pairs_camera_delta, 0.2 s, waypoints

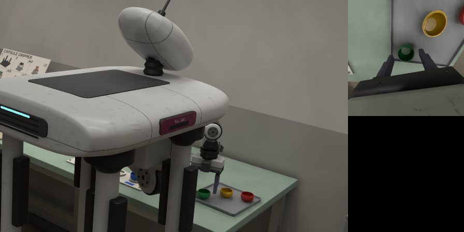R 111 260 1788, -10 96 27, 95 17 -26, 66. Base. Camera 1610, 10 -96 -26

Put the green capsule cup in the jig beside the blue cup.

position x=-2 y=+12 z=+3 rotation rx=+0.0 ry=-0.1 rz=+0.0 | base forward=+0 left=+0 turn_left=+0.0
